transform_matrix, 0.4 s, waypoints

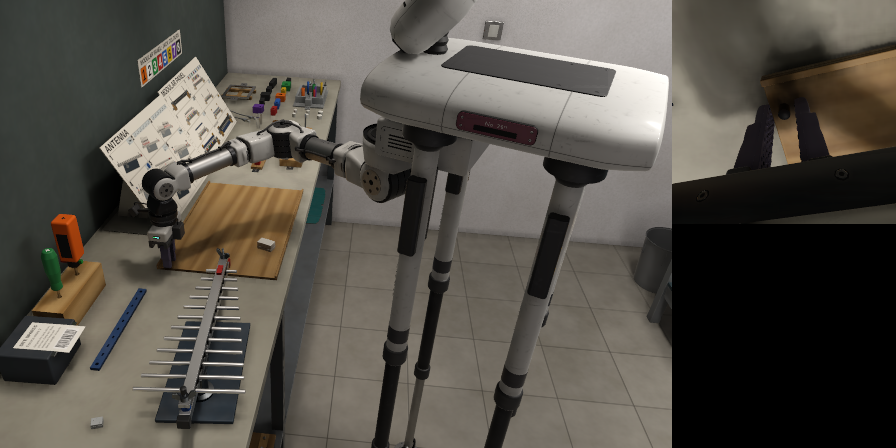R 740 226 25, 0 0 -100, 38 -93 0, 21. Base. Camera -182 1115 917, 38 -76 -53, -88 -47 4
matrix: 0.927 0.375 0.002 0.740 0.375 -0.927 0.002 0.226 0.003 -0.001 -1.000 0.025; gripper: 0.021
base: 0.000 0.000 0.000

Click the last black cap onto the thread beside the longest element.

matrix: 0.927 0.375 0.003 0.740 0.375 -0.927 0.008 0.226 0.006 -0.006 -1.000 0.025; gripper: 0.000
